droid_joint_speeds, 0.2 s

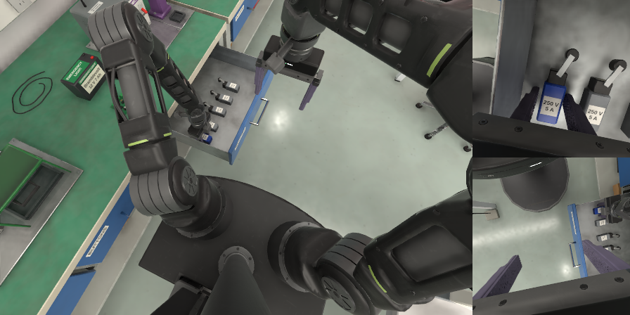R joints -55 23 -13 98 -10 74 47, 387 58 1066, 0 0 -100, 0 100 0, 110. L joints 29 47 -4 119 -79 14 -44, 369 337 634, 0 0 -100, 100 0 0, 45. Torso joints 543. Camera 23 24 1525, 33 14 -93, 40 -92 0

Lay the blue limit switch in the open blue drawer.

[0.00, 0.00, 0.00, 0.00, 0.00, 0.00, 0.00, 0.00, 0.00, 0.00, 0.00, 0.00, 0.00, 0.00, 0.00, 0.56, 0.000]
